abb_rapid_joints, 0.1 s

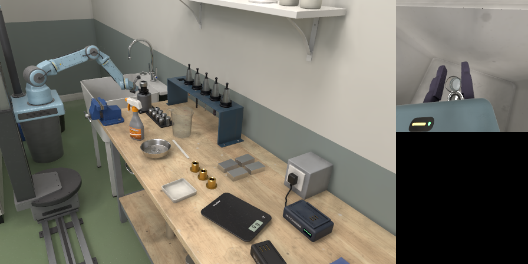R joints -15 72 -18 78 127 48 29, 798 133 820, 75 42 -51, 47 -88 -4, 30. Torso joints 564. Base. Camera -29 -2187 1693, 46 76 -46, 86 -51 2
MoveAbsJ [-15.5,72.1,-18.2,78.3,127.1,47.7,28.7], vmax, fine, tool0;
g_MoveTo 29.8;
Set_torso [563.9];
Set_base [0.0,0.0,0.0];

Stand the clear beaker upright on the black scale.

MoveAbsJ [-16.5,74.4,-16.4,76.0,121.9,38.4,36.2], vmax, fine, tool0;
